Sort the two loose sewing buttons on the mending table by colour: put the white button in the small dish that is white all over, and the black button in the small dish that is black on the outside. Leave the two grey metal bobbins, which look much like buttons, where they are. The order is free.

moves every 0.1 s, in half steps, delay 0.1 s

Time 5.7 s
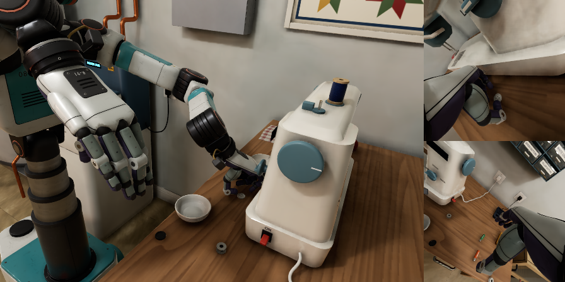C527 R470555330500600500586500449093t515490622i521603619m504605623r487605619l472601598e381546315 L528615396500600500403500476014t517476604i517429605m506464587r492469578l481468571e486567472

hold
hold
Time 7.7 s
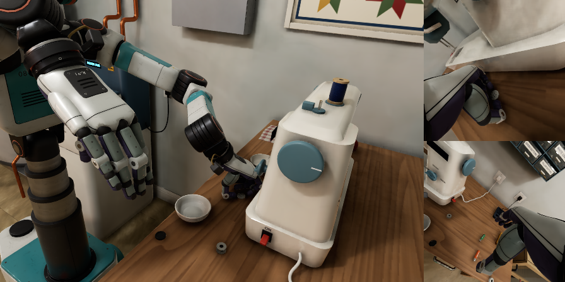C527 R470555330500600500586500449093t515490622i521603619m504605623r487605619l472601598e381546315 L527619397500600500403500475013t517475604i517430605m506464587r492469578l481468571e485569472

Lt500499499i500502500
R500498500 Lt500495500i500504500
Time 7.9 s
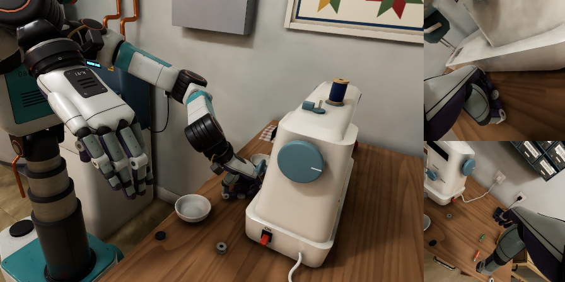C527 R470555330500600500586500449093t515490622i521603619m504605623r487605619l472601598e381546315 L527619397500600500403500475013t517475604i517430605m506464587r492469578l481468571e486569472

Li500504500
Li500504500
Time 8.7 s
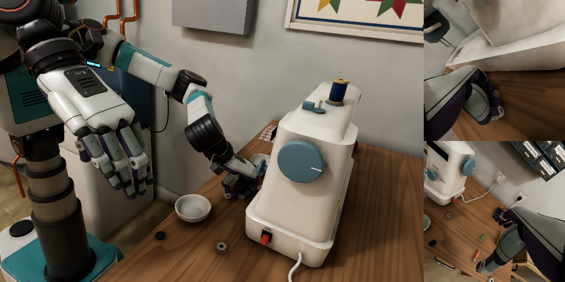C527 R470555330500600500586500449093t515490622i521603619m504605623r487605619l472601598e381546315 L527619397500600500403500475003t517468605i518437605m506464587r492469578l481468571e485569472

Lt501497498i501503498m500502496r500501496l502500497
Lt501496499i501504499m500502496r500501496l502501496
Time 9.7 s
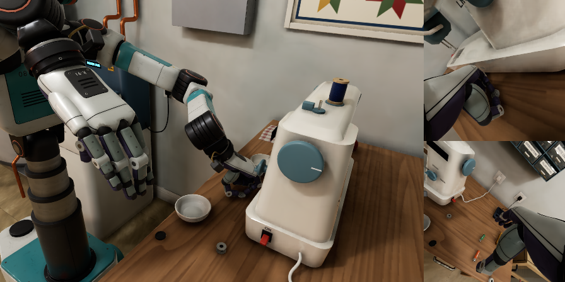C527 R470555330500600500586500449093t515490622i521603619m504605623r487605619l472601598e381546315 L527616397500600500403500475000t518467605i518439604m507468576r492471568l483470560e486568472

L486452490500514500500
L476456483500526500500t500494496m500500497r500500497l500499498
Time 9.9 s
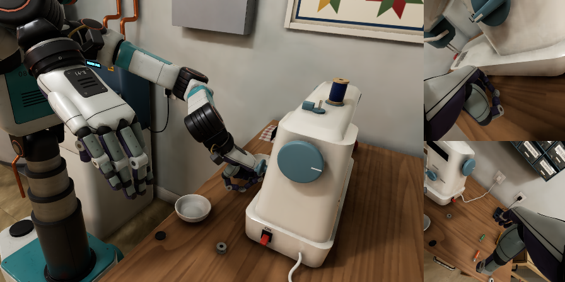C527 R470555330500600500586500449093t515490622i521603619m504605623r487605619l472601598e381546315 L526611396500600500403500477000t518467605i518439604m507468573r492472566l483470558e486567472

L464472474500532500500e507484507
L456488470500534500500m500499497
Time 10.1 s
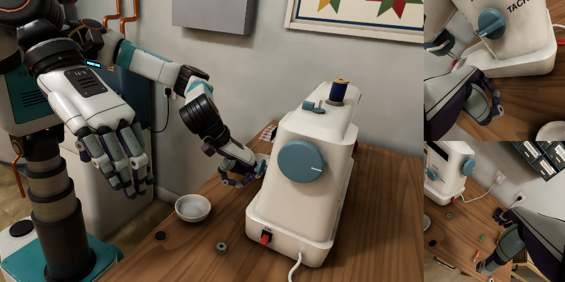C527 R470555330500600500586500449093t515490622i521603619m504605623r487605619l472601598e381546315 L523607394500600500401500488000t518467604i518438605m507468572r492472565l483469557e487565473

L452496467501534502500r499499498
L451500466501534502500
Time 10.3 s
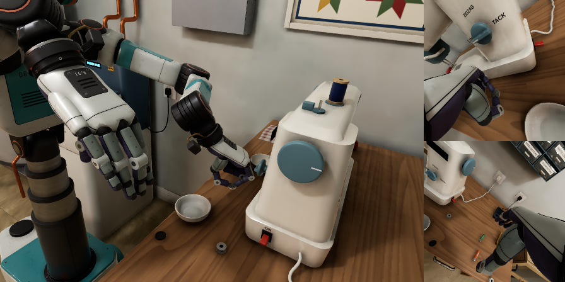C527 R470555330500600500586500449093t515490622i521603619m504605623r487605619l472601598e381546315 L518606390500600500400500501000t518467604i518438605m507468570r492472564l483469557e488564474

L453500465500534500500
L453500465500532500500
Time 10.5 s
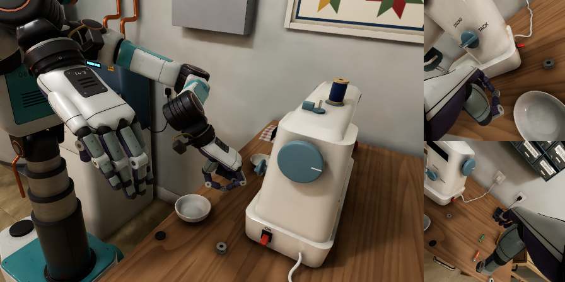C527 R470554330500600500586500449093t515490622i521603619m504605623r487605619l472601598e381546315 L514606387500600501401500511000t518467604i518438605m507467570r492471564l483469556e488564473

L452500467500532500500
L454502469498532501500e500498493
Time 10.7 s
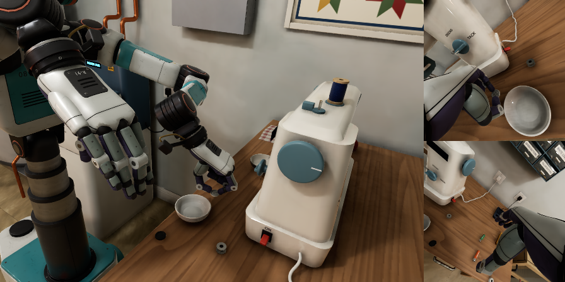C527 R470555330500600500586500449093t515490622i521603619m504605623r487605619l472601598e381546315 L507606382500600501404500527000t518467604i518438605m507467570r492471564l483469556e487565472

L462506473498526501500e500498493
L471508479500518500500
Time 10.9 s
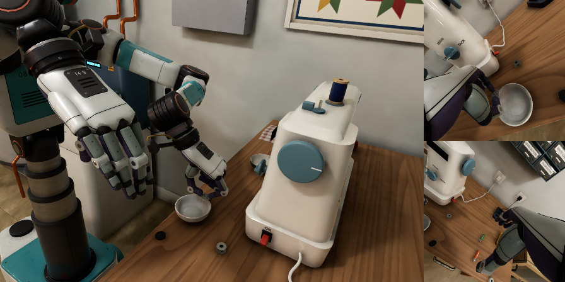C527 R470555330500600500586500449093t515490622i521603619m504605623r487605619l472601598e381546315 L502607379500600500408500538000t518467604i518438605m507467570r492471564l483469556e487565472

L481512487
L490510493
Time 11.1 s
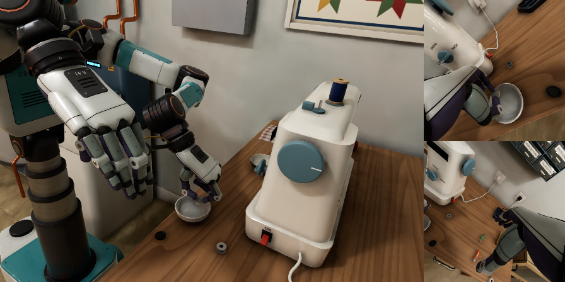C527 R470555330500600500586500449093t515490622i521603619m504605623r487605619l472601598e381546315 L499608377500600501410500543000t518467604i518438605m507467570r492471564l483469556e487565471

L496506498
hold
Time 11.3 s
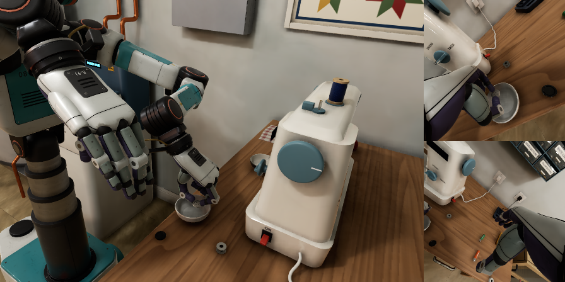C527 R470555330500600500586500449093t515490622i521603619m504605623r487605619l472601598e381546315 L498609376500600501410500543000t518467604i518438605m507467570r492471564l483469556e487566470

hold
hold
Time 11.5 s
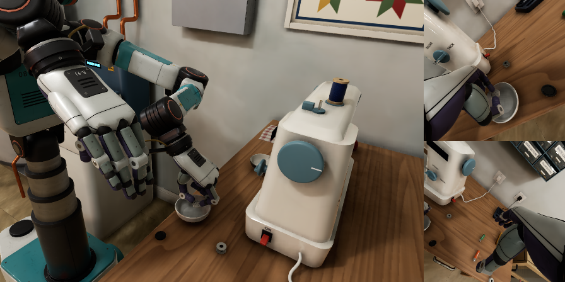C527 R470555330500600500586500449093t515490622i521603619m504605623r487605619l472601598e381546315 L498609376500600501410500543000t518467604i518438605m507467570r492471564l483469556e487566470

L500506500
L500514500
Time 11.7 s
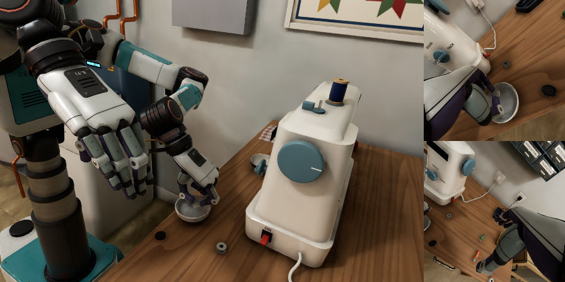C527 R470555330500600500586500449093t515490622i521603619m504605623r487605619l472601598e381546315 L499610376500600501410500543000t518467604i518438605m507467570r492471564l483469556e487566470

L497516500t500495497i502508495r500500499
L497514500t500496498i501506497
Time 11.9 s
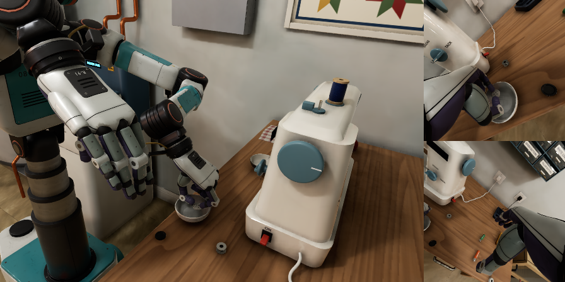C527 R470555330500600500586500449093t515490622i521603619m504605623r487605619l472601598e381546315 L499611376500600501410500543000t518467604i518438605m507467570r492471564l483469556e486567470

L500510500t500499499i500502499
Lt500501500i500499500r499500500
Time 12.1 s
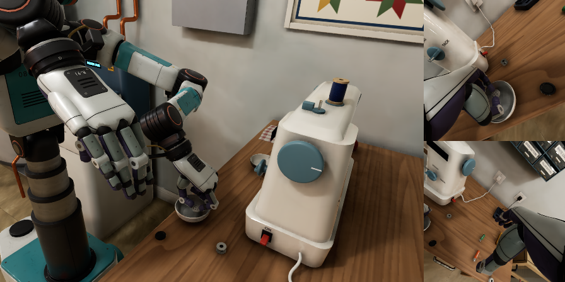C527 R470555330500600500586500449093t515490622i521603619m504605623r487605619l472601598e381546315 L498613376500600501410500543000t518467604i518438605m507467570r492471564l483469556e486568470

Li500499500r499500500
L498500501t500502500i500499500r499500500
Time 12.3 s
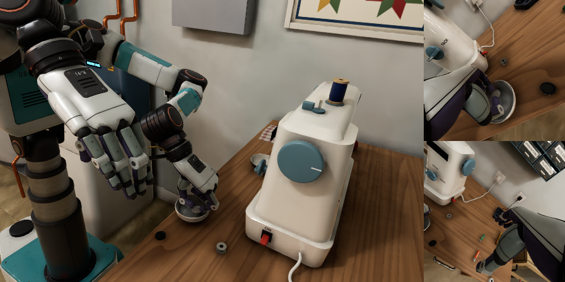C527 R470555330500600500586500449093t515490622i521603619m504605623r487605619l472601598e381546315 L499613376500600501410500543000t518467604i518438605m507467570r492471564l483469556e486568470

Lt500502500i499497501m500499507r500500503l500500502
Lm500499511l500500505
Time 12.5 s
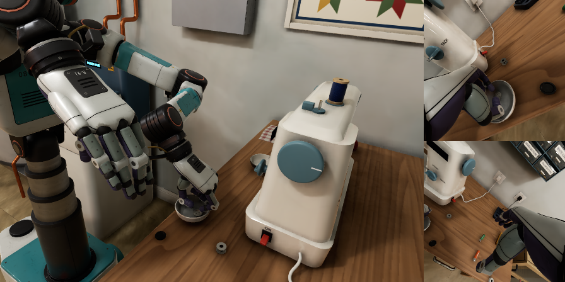C527 R470555330500600500586500449093t515490622i521603619m504605623r487605619l472601598e381546315 L498613376500600501410500543001t518468604i518437605m507467570r491471564l482469556e486568470

L500496500i500498500m500498511r500498509l500500510
L497476500497502500500m500497506r500499506l501501508
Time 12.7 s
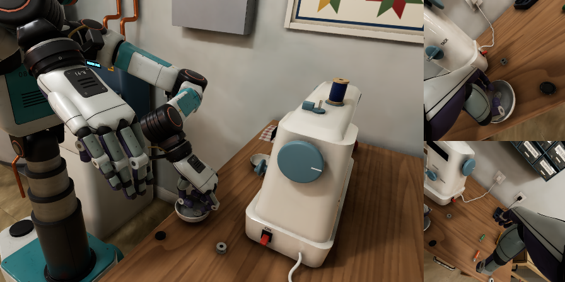C527 R470555330500600500586500449093t515490622i521603619m504605623r487605619l472601598e381546315 L498613376500600501410500543003t518469604i518435605m507467578r492471567l482469560e486568470

L492458496497506500500m499497505r500499504l500499508
L477462482500518500500m499499503r500499503l500498506
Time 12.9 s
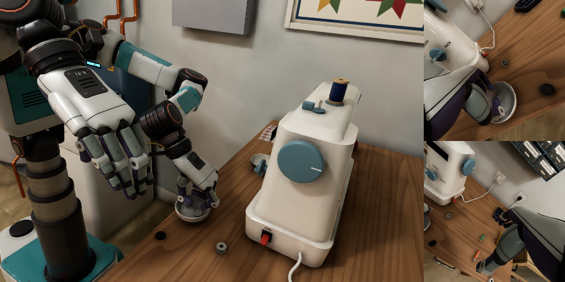C527 R470555330500600500586500449093t515490622i521603619m504605623r487605619l472601598e381546315 L498610376500600499410500544005t518469604i518435605m507465582r492470573l482469565e486567470

L459478466500530500500t500502500i500499500m500499502r500499503l500498504e502484482
L450490457500536500500t500505500i499495500m500500502r500499503
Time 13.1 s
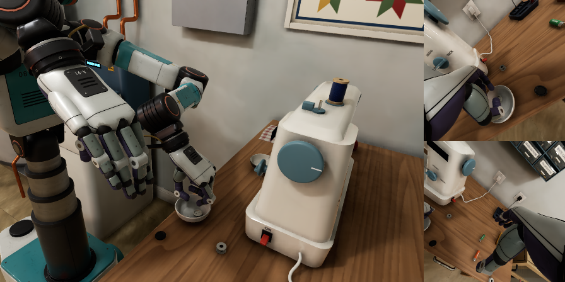C527 R470555330500600500586500449093t515490622i521603619m504605623r487605619l472601598e381546315 L495607373500600499415500552005t518470604i518435605m506464584r492469575l482468569e487566469

L449498455500538500500t500506501i499494500l500500502
L450508457500538500500t499504500m500500502
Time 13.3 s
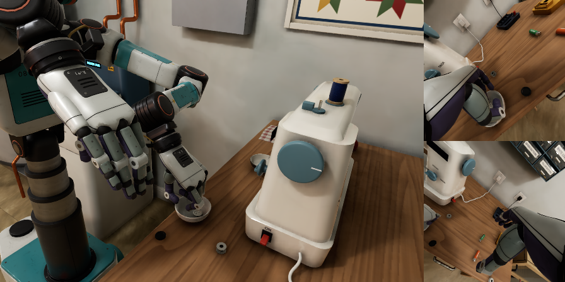C527 R470555330500600500586500449093t515490622i521603619m504605623r487605619l472601598e381546315 L489606368500600500423500564010t518473604i518432605m506464585r492469577l482468570e486564467

L453518462500536500500
L466530473500530500500
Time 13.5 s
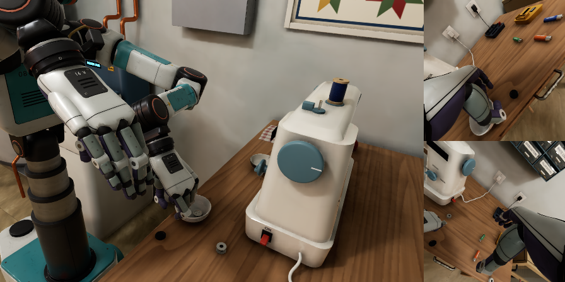C527 R470555330500600500586500449093t515490622i521603619m504605623r487605619l472601598e381546315 L484607364500600500433500574014t517475605i517429605m506464586r492469578l481468571e486565464

L478536483498522501500
L490530493498512501500
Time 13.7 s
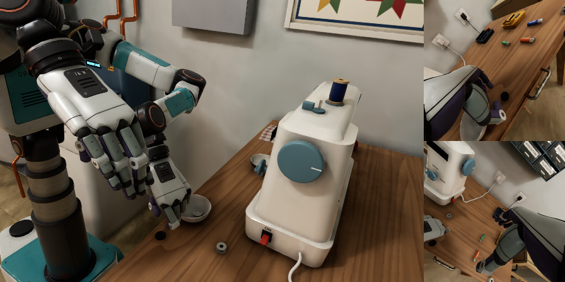C527 R470555330500600500586500449093t515490622i521603619m504605623r487605619l472601598e381546315 L480611361500600500441500581014t517476604i517429605m506464586r492469578l481468571e485566462

L496520498e498504501
hold
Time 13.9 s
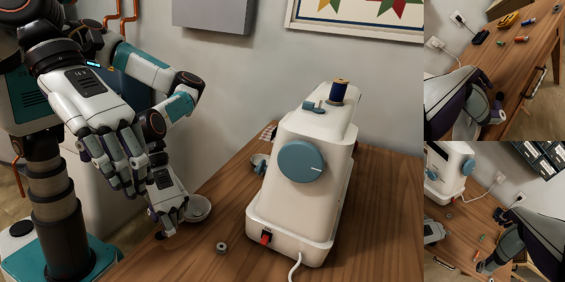C527 R470555330500600500586500449093t515490622i521603619m504605623r487605619l472601598e381546315 L480614360500600500444500583014t517476604i517428605m506464586r492469578l481468571e484568462

L500502500
hold
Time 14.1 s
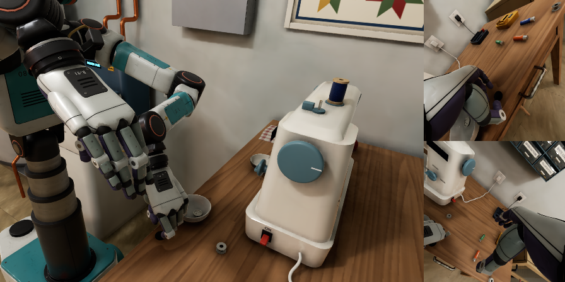C527 R470555330500600500586500449093t515490622i521603619m504605623r487605619l472601598e381546315 L479615360500600500444500583014t517476604i517428605m506464586r492469578l481468571e484568462

hold
L500506500
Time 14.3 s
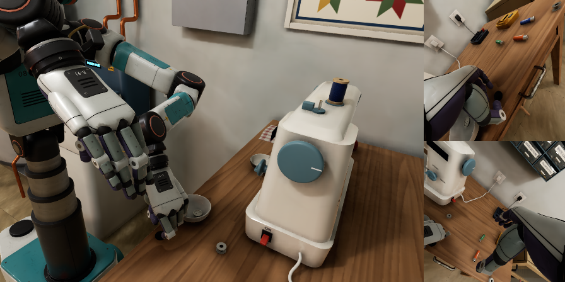C527 R470555330500600500586500449093t515490622i521603619m504605623r487605619l472601598e381546315 L480615360500600499444500583014t517476604i517428605m506464586r492469578l481468571e484568462

L500514500
L499516498
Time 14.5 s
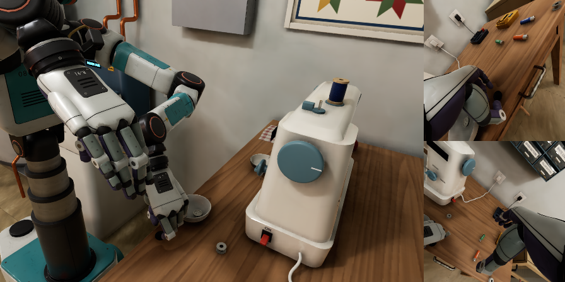C527 R470555330500600500586500449093t515490622i521603619m504605623r487605619l472601598e381546315 L480616360500600499444500583014t517476604i517428605m506464586r492469578l481468571e484568462

L499512498
L500508500502498499500
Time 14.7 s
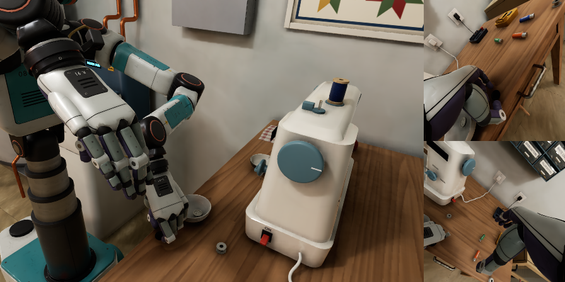C527 R470555330500600500586500449093t515490622i521603619m504605623r487605619l472601598e381546315 L479618360500600500444500583014t517476604i517428605m506464586r492469578l481468571e484569462

L500506500
hold
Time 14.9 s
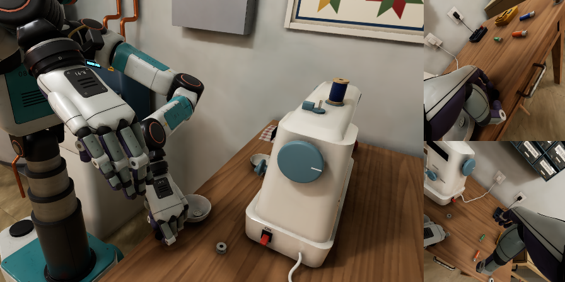C527 R470555330500600500586500449093t515490622i521603619m504605623r487605619l472601598e381546315 L480619360500600500443500582014t517476604i517429605m506464586r492469578l481468571e483570462

hold
Lt501498500i500501501
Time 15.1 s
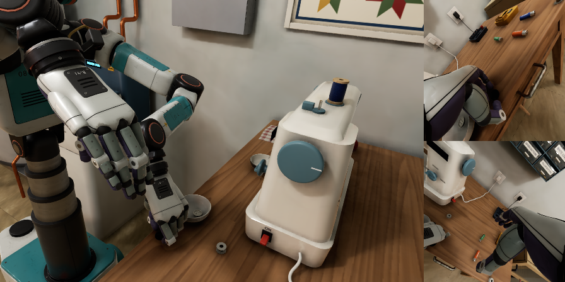C527 R470555330500600500586500449093t515490622i521603619m504605623r487605619l472601598e381546315 L480619360500600500443500582014t517476604i517429605m506464586r492469578l481468571e483570461

Lt500495500i500504501
hold
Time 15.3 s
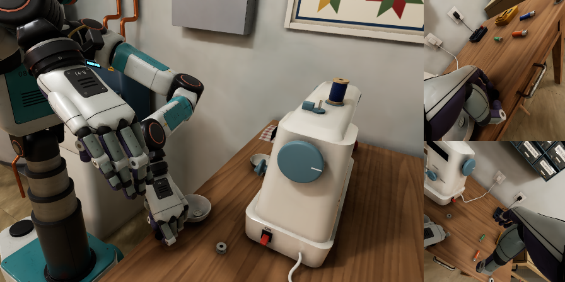C527 R470555330500600500586500449093t515490622i521603619m504605623r487605619l472601598e381546315 L480619360500600500443500582013t517475604i517429605m506464586r492469578l481468571e483570461

Lt500496500i500505500
Li501505500
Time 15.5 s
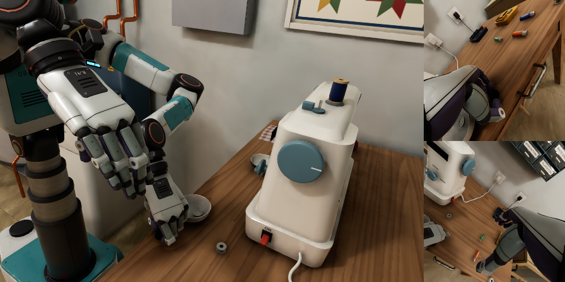C527 R470555330500600500586500449093t515490622i521603619m504605623r487605619l472601598e381546315 L480619360500600500443500582008t517471604i517432605m506464586r492469578l481468571e483570461

L498502501500500500500i501505500
Lt500499499i501505499
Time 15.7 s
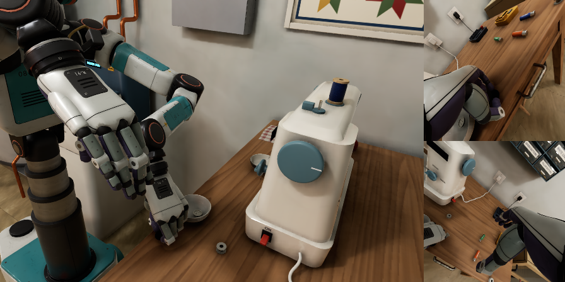C527 R470555330500600500586500449093t515490622i521603619m504605623r487605619l472601598e381546315 L480619360500600500443500582006t517470604i518435605m506464586r492469578l481468571e483570461

Lt500502499i500501499
Lt500499499i500502499m500501499r500500498l501500499
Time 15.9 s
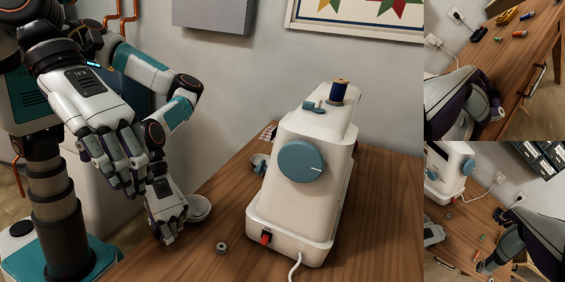C527 R470555330500600500586500449093t515490622i521603619m504605623r487605619l472601598e381546315 L480619360500600500443500582005t517470604i518436605m506464586r492469578l481468571e483570462

Lt501495498i501504498m500502496r500501496l502501496
Lt501496499i500502499
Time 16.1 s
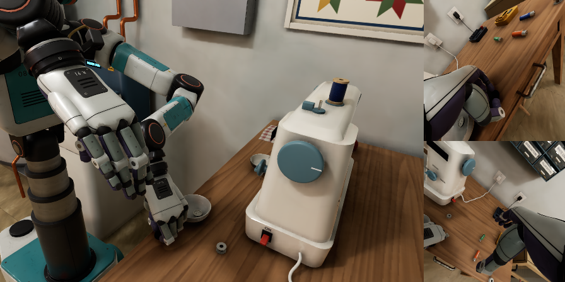C527 R470555330500600500586500449093t515490622i521603619m504605623r487605619l472601598e381546315 L480619360500600500443500582005t517471604i518437604m506464586r492469577l482468570e483570462

Lt501496499i501504499m500502496r500501496l502501496
Lt500496499i500504499m500502496r500501496l501500497
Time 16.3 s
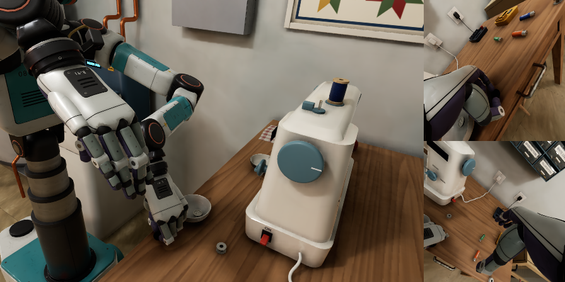C527 R470555330500600500586500449093t515490622i521603619m504605623r487605619l472601598e381546315 L479619360500600500443500582002t518469604i519438603m506466583r492469575l482469567e483570462

Lt500495498i500505499m500501496r500501496l501500497
Lt500494497i501506498m500501496r500501496l501500497
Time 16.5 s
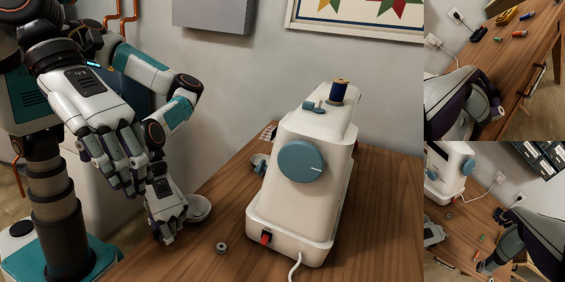C527 R470555330500600500586500449093t515490622i521603619m504605623r487605619l472601598e381546315 L479619360500600500443500582001t518469604i518438604m507467580r492470572l483469565e483570462

L501500502i501507497m500501496r500501496l501500496
L501492502m500501496r500501496l501500496
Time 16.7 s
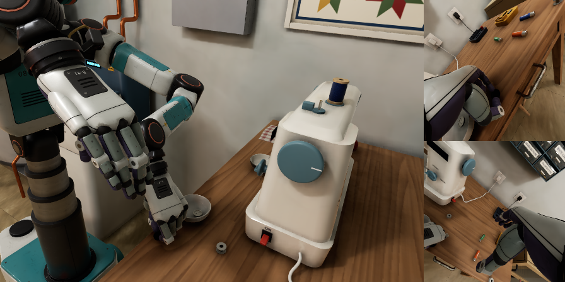C527 R470555330500600500586500449093t515490622i521603619m504605623r487605619l472601598e381546315 L479619360500600500443500582001t518469604i518438604m507467578r492471570l483469563e483570462

L500482500m500501496r500501496l501500497
L500464500m500500496r500501496l501500497
